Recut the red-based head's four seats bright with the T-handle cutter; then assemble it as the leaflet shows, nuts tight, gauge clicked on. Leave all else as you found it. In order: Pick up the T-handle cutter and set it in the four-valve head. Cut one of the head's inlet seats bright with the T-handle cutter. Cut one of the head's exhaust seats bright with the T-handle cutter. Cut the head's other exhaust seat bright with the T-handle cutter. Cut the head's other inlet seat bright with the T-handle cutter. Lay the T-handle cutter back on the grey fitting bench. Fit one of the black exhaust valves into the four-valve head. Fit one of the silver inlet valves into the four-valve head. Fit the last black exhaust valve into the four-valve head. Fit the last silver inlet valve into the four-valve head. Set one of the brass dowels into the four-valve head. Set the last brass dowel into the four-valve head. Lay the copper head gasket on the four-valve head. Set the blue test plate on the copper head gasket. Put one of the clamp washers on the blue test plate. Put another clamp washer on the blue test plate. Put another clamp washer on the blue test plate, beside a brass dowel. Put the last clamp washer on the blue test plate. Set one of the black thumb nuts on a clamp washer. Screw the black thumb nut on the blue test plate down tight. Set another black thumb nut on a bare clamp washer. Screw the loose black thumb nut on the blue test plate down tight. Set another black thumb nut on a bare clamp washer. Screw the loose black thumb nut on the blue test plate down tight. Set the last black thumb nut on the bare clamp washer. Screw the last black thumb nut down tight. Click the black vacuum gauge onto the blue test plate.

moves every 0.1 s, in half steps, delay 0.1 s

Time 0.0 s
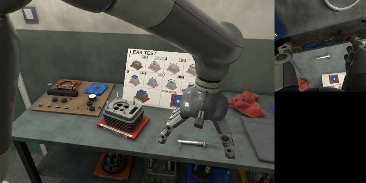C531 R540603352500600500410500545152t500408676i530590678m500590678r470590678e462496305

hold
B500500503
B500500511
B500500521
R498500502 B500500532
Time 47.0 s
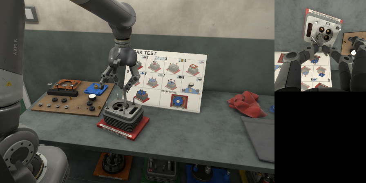C531 R485604436500600501401500516005t500484675i530595677m500513676r470599675e435495360

R498520500498544500500
R498524500500582500500
R498526500500596502500
R498526500498600502500
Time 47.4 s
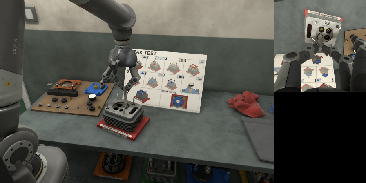C531 R485605436501600501410500543005t500484674i530595677m500513675r470599675e434495361

R496526499498602502500
R496526499498602502500
R496526501498602502500
R496526501498602502500
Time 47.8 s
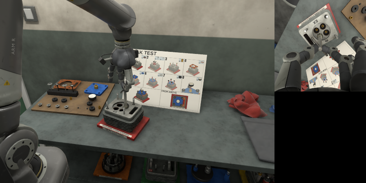C531 R485605435501600501462499593005t500484674i530595677m500513675r470599675e433495362

R496524501500604502500
R496526501500604502500
R496526501500604502500
R496524501498606502500
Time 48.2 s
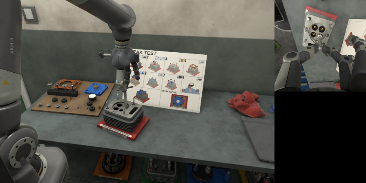C531 R485605435501600501545499589005t500484674i530595677m500513675r470599675e431495363

R495524503497606504500
R495526503500606502500
R495524503500604502500
R495524503500604502500
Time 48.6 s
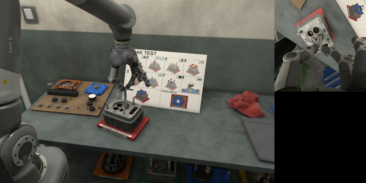C531 R485605435501600501595499532005t500485674i530595677m500513675r470599675e430496364

R495524503500606502500
R495524503500606502500
R497524504500604502500
R497524504500604502500
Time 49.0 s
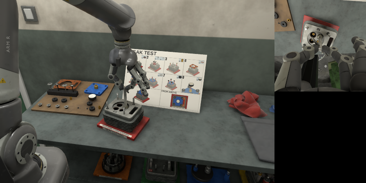C531 R485605435501600501590500456005t500485674i530595677m500513675r470599675e427496365

R497524504500604502500
R497524504500606502500
R497524504500606502500
R497524504500606502500
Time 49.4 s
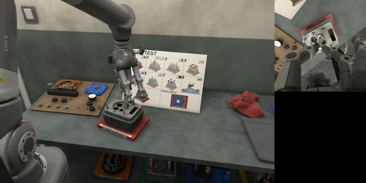C531 R485605435501600501534500406005t500485674i530595677m500513675r470599675e425496367

R498524502500606502500
R498524502500582502500
R498524502500540502500
hold
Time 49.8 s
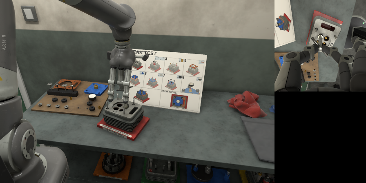C531 R485605435500600500474500404005t500485674i530595677m500513675r470599675e423497369

hold
R498508502
R498492502498496500500
R498492502500460500500
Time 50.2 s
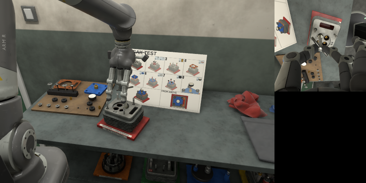C531 R485605435500600500470500405005t500484674i530595677m500513675r470599675e423497369

R498494502502422500500
R500496502502404500500
R500498502500400498500
R500498502500398498500
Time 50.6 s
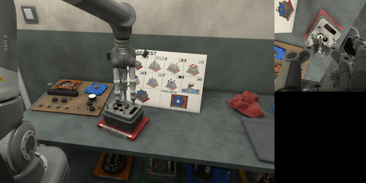C531 R485604435499600500519500402005t500484675i530595677m500513676r470599675e425496367

R498498502502398500500
R497500504502400502500
R498500502500400500500
R498500502500398500500
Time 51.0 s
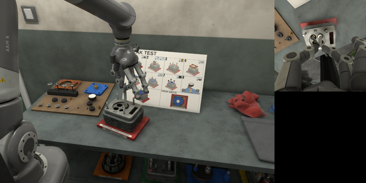C531 R485604435500600499587500451005t500484674i530595677m500513676r470599675e427496365

R497498504502398500500
R497498504502400500500
R496500501500400502500
R495500503500398502500
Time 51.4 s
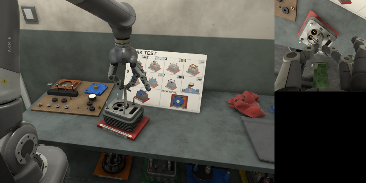C531 R485604435501600500599499517005t500484674i530595677m500513676r470599675e429495364

R497500504500400500500
R496498501500402500500
R496498501500402502500
R497500504500404502500
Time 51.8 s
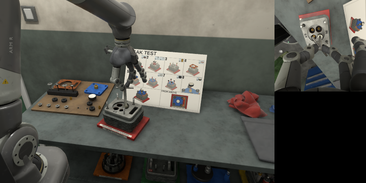C531 R485604435501600500559499581005t500484675i530595677m500513676r470599675e430495363

R496500501500404500500
R496498501500404500500
R496498501500404500500
R496500501498404500500
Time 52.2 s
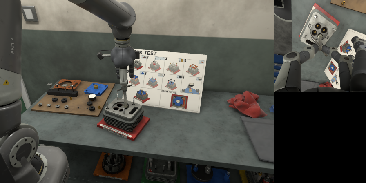C531 R485604436500600501489499599005t500484675i530595677m500513676r470599675e432495362

R496500501498402500500
R496500501498404502500
R498500500500404502500
R496500499500404500500
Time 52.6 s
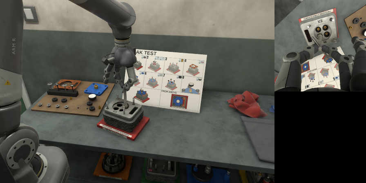C531 R485604436500600500419500559005t500484675i530595677m500513676r470599675e434495361

R498504500500416500500
R498512500500452500500
R498520500500498500500
R498522500498550500500
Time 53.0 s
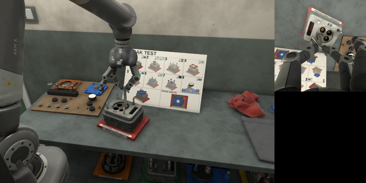C531 R485605436500600501401500514005t500484675i530595677m500513676r470599675e434495361

R498526502498584502500
R498526500498598502500
R496526499498600502500
R496526501498602502500
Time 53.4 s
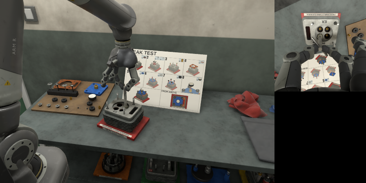C531 R485605436500600501426500567005t500484674i530595677m500513675r470599675e433495362

R496526499498604502500
R496526501500606502500
R496526501500606502500
R496526501498604502500
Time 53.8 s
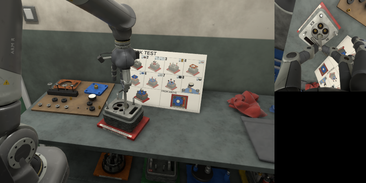C531 R485605435501600501494499600005t500484674i530595677m500513675r470599675e432495362

R496526501498604502500
R496526501500604502500
R496526501500606502500
R495526503499606504500
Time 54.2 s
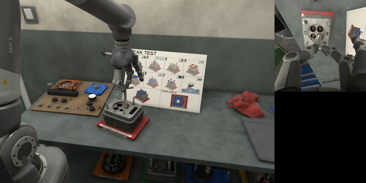C531 R485605435501600501565498576005t500484674i530595677m500513675r470599675e430495364

R495526503497604504500
R495526503498604502500
R495526503500606502500
R495526503500606502500
